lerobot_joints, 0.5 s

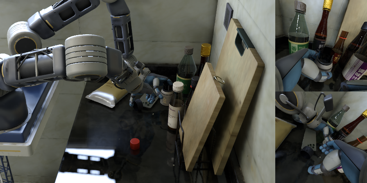R joints 30 64 61 122 53 -25 -89, 633 90 68, -14 20 -97, 82 57 0, 62, tips 13 2 105, 17 77 105, 4 77 106, -10 77 102. L joints 23 56 7 119 138 60 -109, 742 140 67, 39 -79 -47, -90 -44 0, 45, tips 12 -11 104, 18 -67 105, 4 -70 105, -10 -69 102. Torso joints 572. Camera 654 -1010 807, -2 84 -54, 100 3 1
{"right_j1.pos": 29.5, "right_j2.pos": 64.0, "right_j3.pos": 61.3, "right_j4.pos": 121.8, "right_j5.pos": 53.2, "right_j6.pos": -25.3, "right_j7.pos": -89.4, "right_grip.pos": 77, "right_thumb_x.pos": 12.6, "right_thumb_y.pos": 2.1, "right_thumb_z.pos": 104.7, "right_index_x.pos": 17.5, "right_index_y.pos": 76.9, "right_index_z.pos": 105.3, "right_middle_x.pos": 3.6, "right_middle_y.pos": 76.6, "right_middle_z.pos": 105.6, "right_ring_x.pos": -10.2, "right_ring_y.pos": 77.1, "right_ring_z.pos": 102.1, "left_j1.pos": 22.6, "left_j2.pos": 56.5, "left_j3.pos": 6.6, "left_j4.pos": 118.6, "left_j5.pos": 138.0, "left_j6.pos": 60.4, "left_j7.pos": -108.5, "left_grip.pos": 55, "left_thumb_x.pos": 12.5, "left_thumb_y.pos": -11.3, "left_thumb_z.pos": 104.4, "left_index_x.pos": 18.2, "left_index_y.pos": -67.3, "left_index_z.pos": 105.3, "left_middle_x.pos": 3.7, "left_middle_y.pos": -69.7, "left_middle_z.pos": 105.1, "left_ring_x.pos": -10.4, "left_ring_y.pos": -68.7, "left_ring_z.pos": 101.8, "t1.pos": 571.8}

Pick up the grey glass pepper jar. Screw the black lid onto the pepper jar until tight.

{"right_j1.pos": 26.6, "right_j2.pos": 70.1, "right_j3.pos": 63.1, "right_j4.pos": 123.5, "right_j5.pos": 47.5, "right_j6.pos": -33.0, "right_j7.pos": -85.3, "right_grip.pos": 77, "right_thumb_x.pos": 12.7, "right_thumb_y.pos": 2.3, "right_thumb_z.pos": 104.6, "right_index_x.pos": 17.4, "right_index_y.pos": 76.1, "right_index_z.pos": 105.6, "right_middle_x.pos": 3.6, "right_middle_y.pos": 76.8, "right_middle_z.pos": 105.6, "right_ring_x.pos": -10.2, "right_ring_y.pos": 77.3, "right_ring_z.pos": 102.0, "left_j1.pos": 22.6, "left_j2.pos": 56.6, "left_j3.pos": 6.6, "left_j4.pos": 118.6, "left_j5.pos": 138.0, "left_j6.pos": 60.4, "left_j7.pos": -108.5, "left_grip.pos": 37, "left_thumb_x.pos": 16.5, "left_thumb_y.pos": -48.3, "left_thumb_z.pos": 93.4, "left_index_x.pos": 17.3, "left_index_y.pos": -44.0, "left_index_z.pos": 99.5, "left_middle_x.pos": 3.3, "left_middle_y.pos": -58.4, "left_middle_z.pos": 103.0, "left_ring_x.pos": -9.9, "left_ring_y.pos": -62.4, "left_ring_z.pos": 100.9, "t1.pos": 572.5}
